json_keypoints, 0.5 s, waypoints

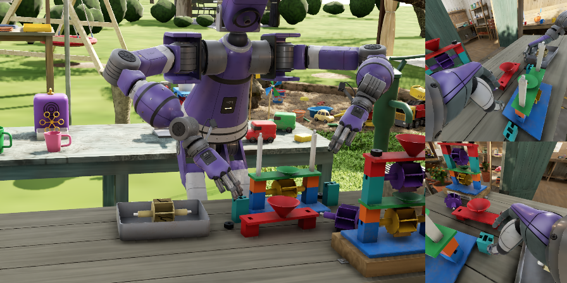R 577 -180 96, -3 50 -87, 100 7 0, 44, tips 15 17 125, 24 76 125, 6 76 125, -10 40 66. L 556 149 200, -15 -34 -93, -82 57 -7, 35, tips 15 -23 124, 24 -73 125, 6 -73 125, -10 -40 65. Base. Camera 2097 -772 665, -91 32 -25, 32 95 4
{"right": {"points": [580.7, -239.2, 200.5, 545.1, -181.7, 96.3, 609.0, -177.4, 96.6], "thumb": [15.0, 17.3, 124.5], "index": [23.9, 76.3, 125.4], "middle": [6.2, 76.3, 125.3], "ring": [-10.0, 40.3, 66.0]}, "left": {"points": [573.9, 189.5, 312.0, 533.2, 164.7, 198.4, 578.4, 133.1, 202.6], "thumb": [15.1, -22.6, 124.0], "index": [23.6, -72.8, 125.2], "middle": [6.5, -73.1, 124.6], "ring": [-9.8, -40.3, 64.9]}, "base": [0.0, 0.0, 0.000]}

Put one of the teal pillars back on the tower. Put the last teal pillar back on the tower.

{"right": {"points": [580.8, -239.1, 200.7, 545.1, -181.7, 96.5, 609.3, -177.3, 96.7], "thumb": [15.1, 16.8, 124.5], "index": [24.1, 76.8, 125.4], "middle": [6.2, 76.8, 125.2], "ring": [-9.9, 40.6, 65.6]}, "left": {"points": [527.0, 259.0, 248.5, 489.7, 209.4, 140.9, 553.1, 198.9, 143.0], "thumb": [15.3, -16.9, 124.3], "index": [23.8, -76.8, 125.3], "middle": [6.5, -77.0, 125.2], "ring": [-9.9, -40.3, 66.7]}, "base": [0.0, -0.1, 0.000]}
